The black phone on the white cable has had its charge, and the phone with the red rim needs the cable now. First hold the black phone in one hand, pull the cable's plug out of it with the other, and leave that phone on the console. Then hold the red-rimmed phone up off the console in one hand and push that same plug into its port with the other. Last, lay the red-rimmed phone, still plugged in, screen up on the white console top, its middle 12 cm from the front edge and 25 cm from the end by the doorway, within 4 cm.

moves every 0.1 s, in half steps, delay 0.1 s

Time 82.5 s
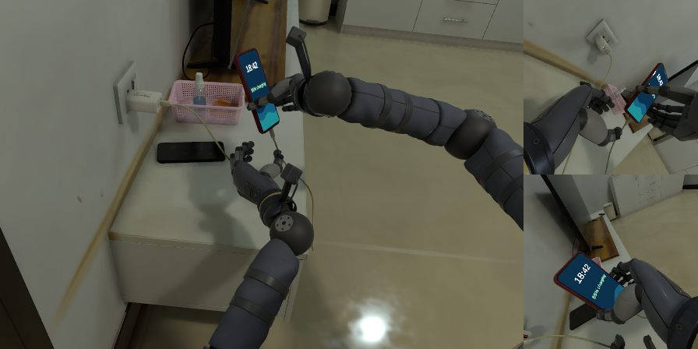C538 R504602441431562537551504586072t514504624i521591625m504591626r489586621l472587609e599596412 L505619419527504596596497473047t515484624i521422625m504422625r488422621l472420609e484650300

R505530509486496469500 L497482451491500489500e476492479
R505532509486496469500 L498482453491502489500
R508532509486496469500 L496482458491502493500
R506532510486494469500 L498488469494500494500
R506530510486496469500 L501492481495500496500
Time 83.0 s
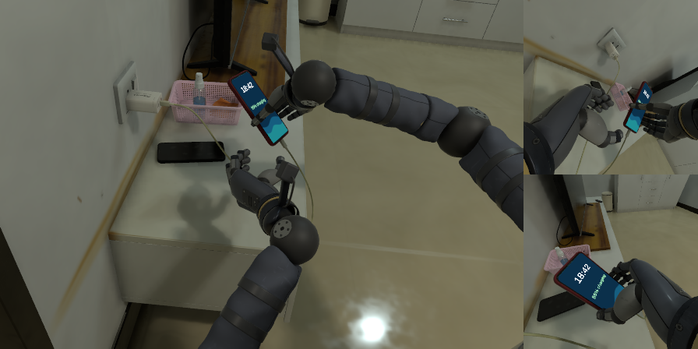C538 R507612443452584526548501588072t514504624i521591625m504591626r489586621l472587609e594594410 L504615406529509595595487473052t515486624i521420625m504420625r488419621l472417609e479649295

R505534509486496469500t506559482m500480496r499494500e472488491 L499496491
R505538509487496470500
R505546509487496470500
R506558506486494469500
R506566506486494469500
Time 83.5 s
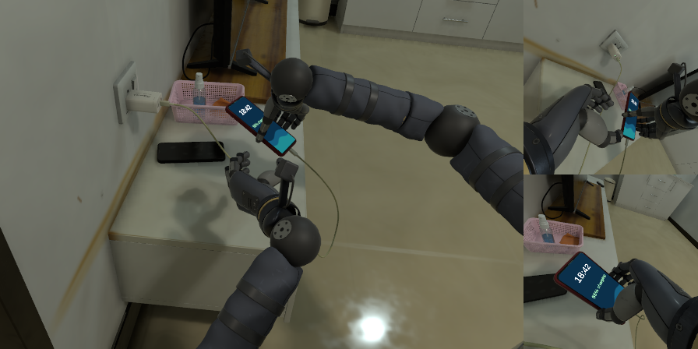C538 R509624445478597512544498590072t515504624i520591625m504591626r488585621l472587609e586594408 L504614405529510595595485473052t515486624i521420625m504420625r488419621l472417609e479649295

R507568505487496470500
R507568505488496472500
R505566504490496476500
R504556502493498481500e474514487
R503546501496498489500
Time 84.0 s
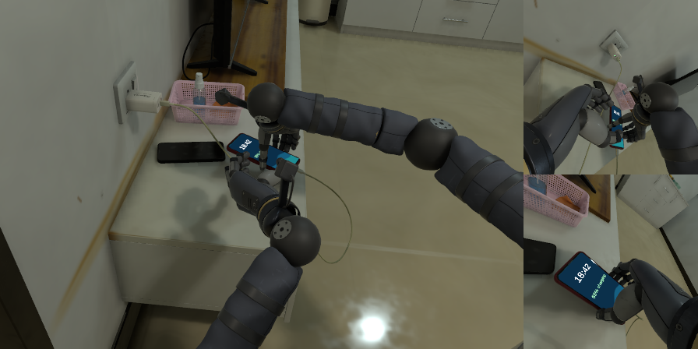C538 R512643446505600501539498592072t515504624i520591625m504591626r488585621l472587609e578600404 L504614405529510595595485473052t515486624i521420625m504420625r488419621l472417609e479649295

R501530502
R500524500
R500514500500500500500
Rt503559482r499494500
R500498500
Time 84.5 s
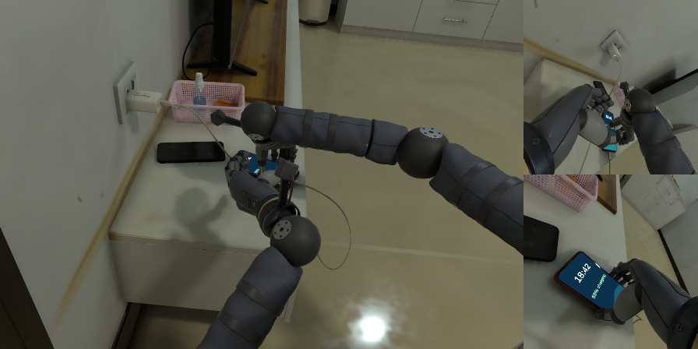C538 R512651446508600499539498592072t515504624i520591625m504591626r488585621l472587609e577603403 L504614405529510595595485473052t515486624i521420625m504420625r488419621l472417609e479649295

hold
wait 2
R500498500t501538494i500479499m501488498r500496500
Rt500507500i500496500m500498500r500499500
Rt500499500i500501500m500501500r500501500l500501500
Rt500498500i500502500m500502500r500503500l500503500
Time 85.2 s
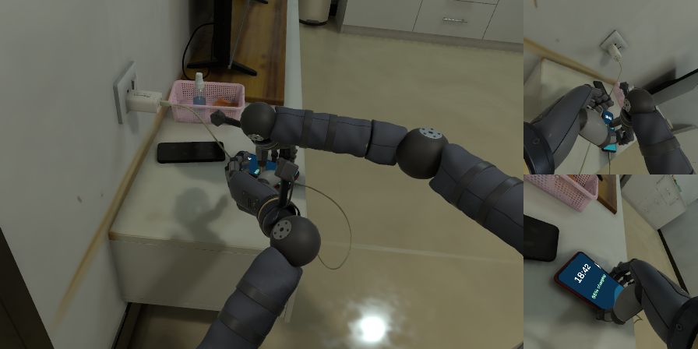C538 R512651446508600499539498592076t515501624i520592625m504592626r488585621l472587609e577603403 L504614405529510595595485473052t515486624i521420625m504420625r488419621l472417609e479649295

Rt500497499i500503500m500503500r500505500l501501500
Rt500495499i500506500m500506500r500507500l500505498
Rt500487499i500512499m500513500r500512500l500511495
Rt500490500r500511500
Rt500497500i500504499m500505499l500507497
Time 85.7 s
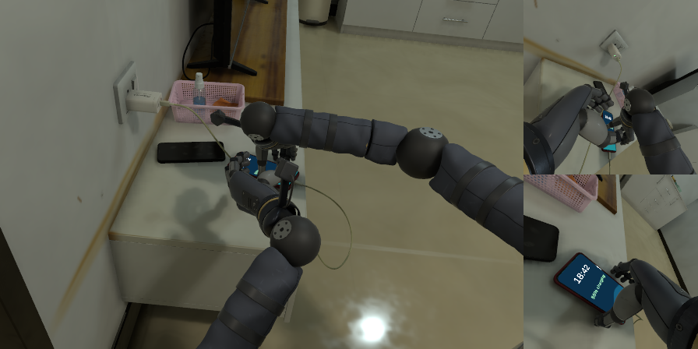C538 R512651446508600499539498592096t515489623i521605624m504605626r488599621l472598605e577603403 L504614405529510595595485473052t515486624i521420625m504420625r488419621l472417609e479649295

Rt500503501i500497501m500498499
Ri500496501m500496500
hold
R500496500t500498499i501501499m500502500r500504500l500502499
R500486500i501503500
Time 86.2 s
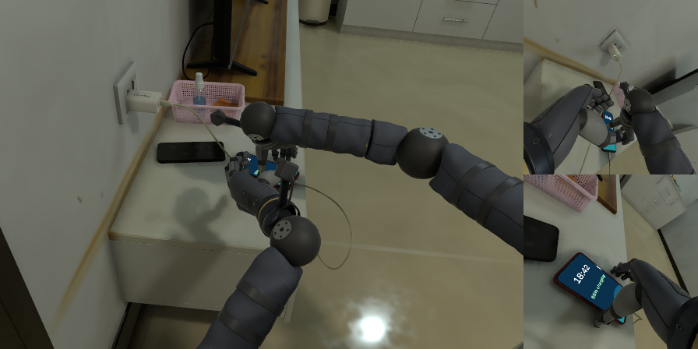C538 R512651446508600499539498592096t515491624i521602625m504602625r488602621l472601604e577603403 L504614405529510595595485473052t515486624i521420625m504420625r488419621l472417609e479649295

R503472501r500504500l500502499
R508456502503500505500
R516448504507500512500t500498500i500501500m500501500l500501499
R530442508510500522500
R539442512512500528500i500501500m500502500r500501500
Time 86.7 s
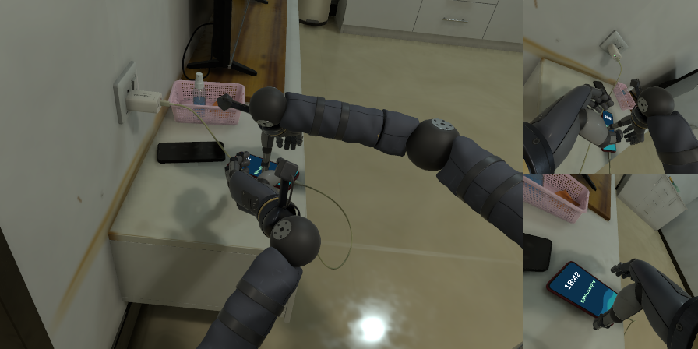C538 R515639447499600504539497592096t515488623i521605624m504605625r488606621l473602604e586599407 L504614405529510595595485473052t515486624i521420625m504420625r488419621l472417609e479649295

R543444514514500531500l499503498e591486528
R542446512515500530500e589488522
R542446512515500530500e584492516
R539452512513500527500
R528466509509500520500
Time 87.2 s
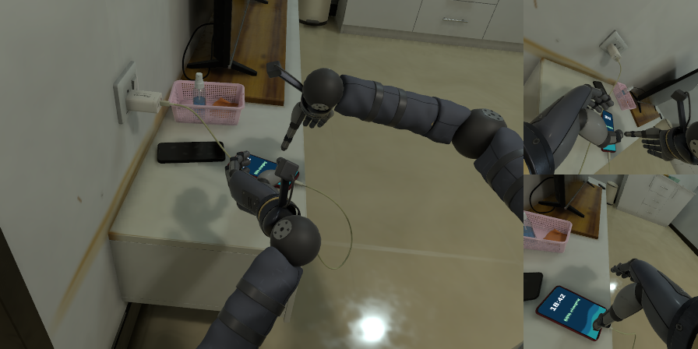C538 R526624452471594518540495591096t515488623i521605624m504607625r488607621l472601604e609596413 L504614405529510595595485473052t515486624i521420625m504420625r488419621l472417609e479649295

R516478504505500513500
R508490502
hold
R500500500500500500500
hold
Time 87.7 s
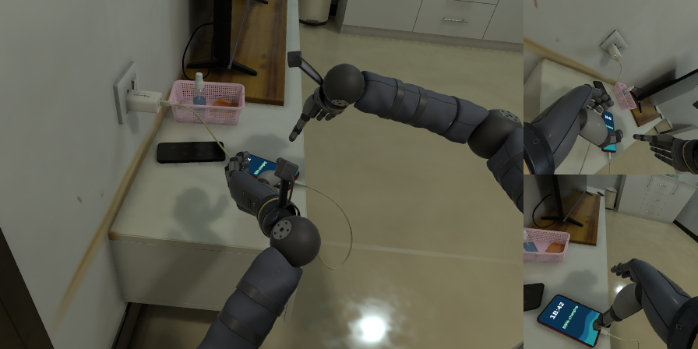C538 R528621452465592520541496591096t515488623i521605624m504607625r488607621l472601604e613596414 L504614405529510595595485473052t515486624i521420625m504420625r488419621l472417609e479649295

hold
hold
hold
hold
hold
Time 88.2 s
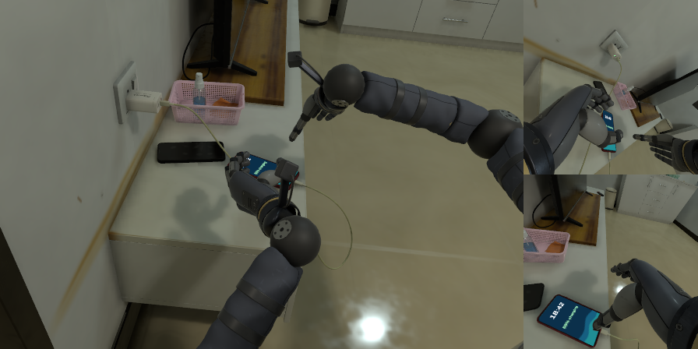C538 R528621452465592520541496591096t515488623i521605624m504607625r488607621l472601604e613596414 L504614405529510595595485473052t515486624i521420625m504420625r488419621l472417609e479648295

done
